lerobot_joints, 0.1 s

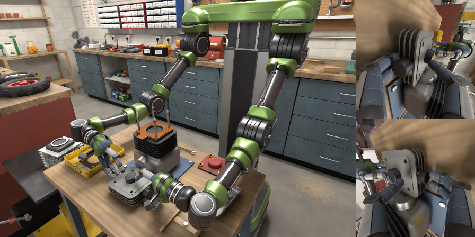R joints 13 44 48 85 -103 91, 700 -157 50, 0 70 -71, 0 -71 -70, 52, tips 0 -33 145, 12 36 147, -12 36 147. L joints -2 42 41 101 -90 82, 700 -26 47, 0 -87 -49, 0 -49 87, 54, tips 0 36 146, 12 -35 147, -12 -35 146. Torso joints 444. Base. Camera 1027 395 549, -70 -56 -44, -61 79 -4
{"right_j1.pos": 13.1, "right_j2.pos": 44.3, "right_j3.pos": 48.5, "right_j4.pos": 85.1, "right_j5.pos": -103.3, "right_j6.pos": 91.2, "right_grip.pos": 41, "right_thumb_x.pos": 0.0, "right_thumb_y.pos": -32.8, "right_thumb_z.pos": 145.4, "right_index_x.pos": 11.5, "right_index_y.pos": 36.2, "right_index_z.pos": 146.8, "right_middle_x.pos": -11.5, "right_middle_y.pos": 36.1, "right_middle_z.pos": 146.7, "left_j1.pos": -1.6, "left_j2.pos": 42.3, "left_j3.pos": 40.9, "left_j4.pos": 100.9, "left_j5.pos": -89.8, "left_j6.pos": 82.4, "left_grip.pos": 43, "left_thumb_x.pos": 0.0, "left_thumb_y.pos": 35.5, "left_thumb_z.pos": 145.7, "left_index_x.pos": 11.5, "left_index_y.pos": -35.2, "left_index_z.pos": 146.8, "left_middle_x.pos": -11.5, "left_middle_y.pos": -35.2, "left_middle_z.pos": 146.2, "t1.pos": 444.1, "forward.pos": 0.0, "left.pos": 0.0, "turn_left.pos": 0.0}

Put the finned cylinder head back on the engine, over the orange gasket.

{"right_j1.pos": 12.7, "right_j2.pos": 44.3, "right_j3.pos": 46.3, "right_j4.pos": 84.8, "right_j5.pos": -102.6, "right_j6.pos": 88.9, "right_grip.pos": 41, "right_thumb_x.pos": 0.0, "right_thumb_y.pos": -32.5, "right_thumb_z.pos": 145.3, "right_index_x.pos": 11.5, "right_index_y.pos": 36.8, "right_index_z.pos": 146.1, "right_middle_x.pos": -11.5, "right_middle_y.pos": 36.0, "right_middle_z.pos": 146.8, "left_j1.pos": -1.6, "left_j2.pos": 42.4, "left_j3.pos": 40.8, "left_j4.pos": 101.0, "left_j5.pos": -89.8, "left_j6.pos": 82.3, "left_grip.pos": 31, "left_thumb_x.pos": 0.0, "left_thumb_y.pos": 35.9, "left_thumb_z.pos": 145.7, "left_index_x.pos": 11.5, "left_index_y.pos": -29.4, "left_index_z.pos": 146.1, "left_middle_x.pos": -11.5, "left_middle_y.pos": -29.0, "left_middle_z.pos": 145.4, "t1.pos": 444.3, "forward.pos": 0.1, "left.pos": -0.2, "turn_left.pos": 0.0}
